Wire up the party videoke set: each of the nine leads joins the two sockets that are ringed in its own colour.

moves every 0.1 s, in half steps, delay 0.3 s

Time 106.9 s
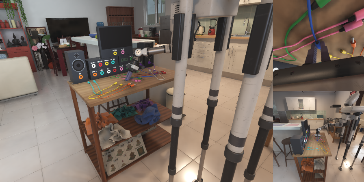C523 R475601544454585474549500413013e590538539

R509476511500506500500e513480499
R514464518500512500500e522476496
R521452525500518500500e529472494
R524448535500526500500e533468492
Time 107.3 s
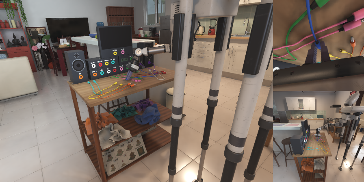C523 R476599544454585474548500412013e590537539

R529446545499532502500e538466488
R533450553499536502500e536464487
R536458560500538500500
R538466564500538500500
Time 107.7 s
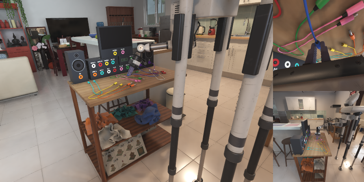C523 R480591549451585480537500407013e595532538

R542474569500540500500
R544478573500540500500
R543480575502540501500e521476488
R543482575503540500500e516470492
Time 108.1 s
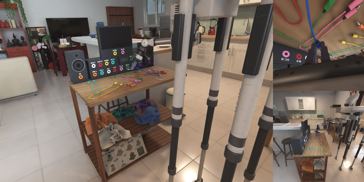C523 R487582561448585493512500401013e603525535

R543484575501540498500e515474493
R543484575500540500500e509482494
R543480575500540500500e509480494
R541482573502540501500e505480496
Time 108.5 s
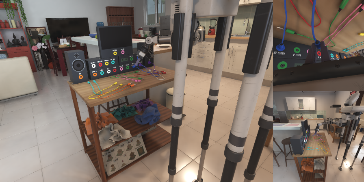C523 R495578576448585508484500401013e607521532

R538482574502540501500e501476498
R535488572500540500500
R526490567500540500500
R514494559501540498500
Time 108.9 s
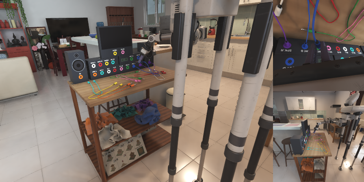C523 R504574591452585522457500410013e609517531

R504500552501538498500
R497504542500532500500
R491508533502526501500e472494515
R489508522502520501500e472494515
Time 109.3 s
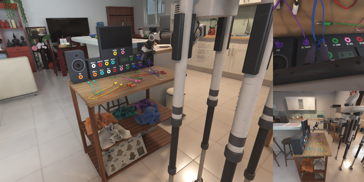C523 R509573604461585535434500425013e606514533

R491506513501512498500e481494509
R495504507500506500500e488498506
R498502503500502500500
hold
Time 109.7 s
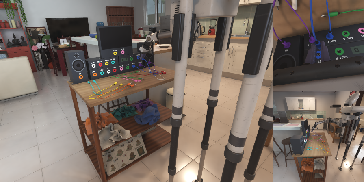C523 R508574612468585542420500439013e601512536

hold
hold
R500498507503502502500
R501496516505502503500
R500496524507502505500
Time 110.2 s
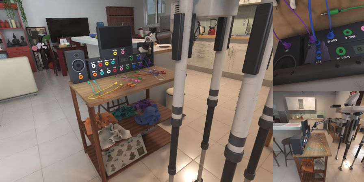C523 R507575612470585543419500442013e599512537

R496496529507502505500
R489498529505502503500
R485498524
R485498521
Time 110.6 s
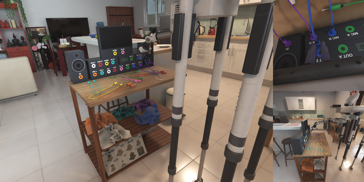C523 R507574616468583546418500443013e599513537

R485500521
R485500521
R483500524503500502500
R481500526505500503500e479504509
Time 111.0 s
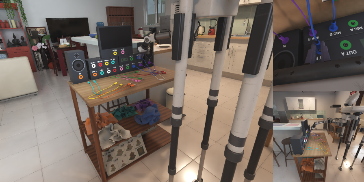C523 R505574621468582547418500443013e596514539

R480500528507500505500e484502506
R479500529
R483500524507500505500
R487500518507500505500
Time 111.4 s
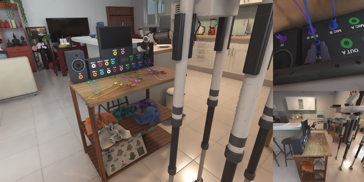C523 R503574623468582546418500443013e592515540

hold
hold
R494500508503500502500
R499502502502500501500
R501502498
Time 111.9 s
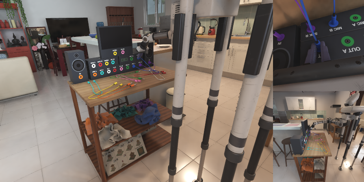C523 R502574625467582547418500443013e590515541

R501502498500500500510
hold
hold
hold
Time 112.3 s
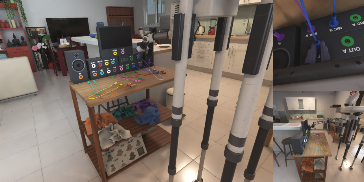C523 R502574625467582547418500443013e591515541

R501498498
R502496497
R505490493
R509484487
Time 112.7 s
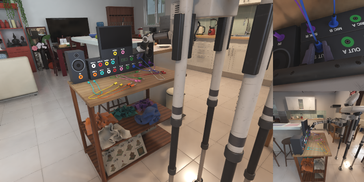C523 R502574625467582547418500443023e591515541

R513476478
R514474463e530474485
R509472453500498500491
R497478442498496499500
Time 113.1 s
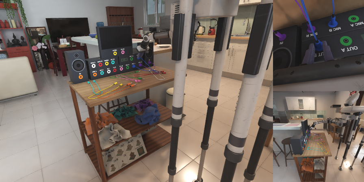C523 R503572623467582547418500443023e593514540

R482486436498494499500
R462500429498494499500e502484497
R445512426498494499500e487490505
R429522427e471496513
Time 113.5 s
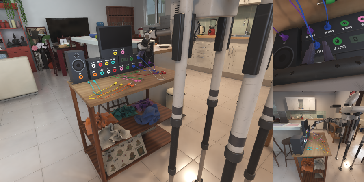C523 R504566613467582547419500442022e599510537

R421526429498496499500e456504520
R417528426498494499500e453506521
R417528426498494499500e445510522
R417528426498494499500e440512521
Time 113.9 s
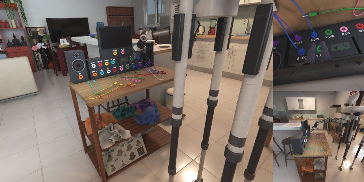C523 R493569598466582545421500439014e597508537

R416528428498494499500e436512521
R419528427498494499500e430512519
R417526426498494499500e431516517
R417528426498494499500e421520515
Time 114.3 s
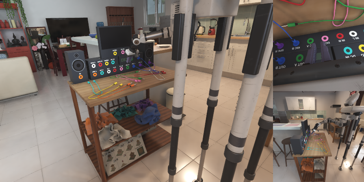C523 R478574585465583543423500436014e586509542

R418528429e423520511
R422532434498496499500e421518507
R429532442498494499500
R439536454498494499500
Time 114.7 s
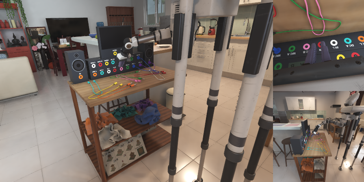C523 R462579571464584541425501433014e571512545

R449538468
R461536482500496500500
R473530490500496500500e472518497
R486524500e484508498
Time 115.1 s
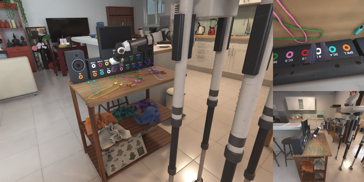C523 R446587558463585539428501431014e556517546

R493516503
R498510503
hold
R500500500
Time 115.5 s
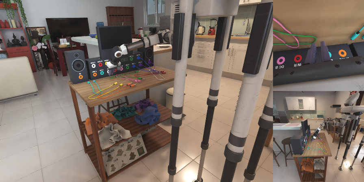C523 R441593557463585538429501429014e550521546

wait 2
R500508507
R498520513497500500500
R493532520
R491536523500502500500
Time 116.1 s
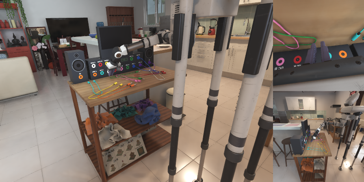C523 R441593557463585538429500429014e550522546

R492530519
R492520511
R495510504
R499504502
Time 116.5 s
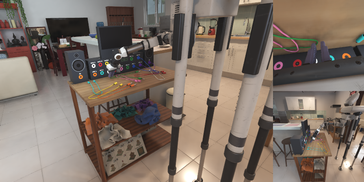C523 R440599560463585537429500430014e549525546

hold
R500500500500500500496
hold
hold
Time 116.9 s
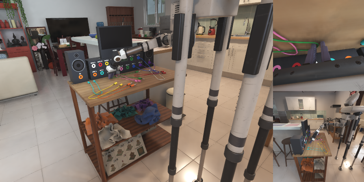C523 R439602562463585538428500430014e547527545

R500500500498500499497
hold
R500500500500500500497
hold
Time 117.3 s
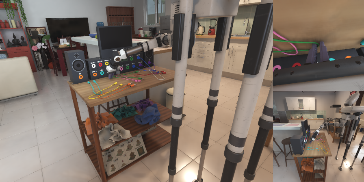C523 R439602562463585538428500430004e547527545

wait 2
R501496498
R503490495500500500505e502488501
R507480490498500499500e503476502
R509468487497500498500e503474502
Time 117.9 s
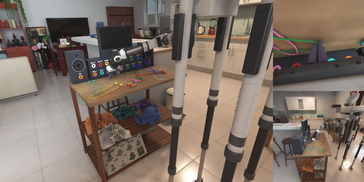C523 R439602562463585538428500430003e547527545

R514452483495500494500
R519438477490500490505
R525424471486500485500
R526412467483500483500e506442499
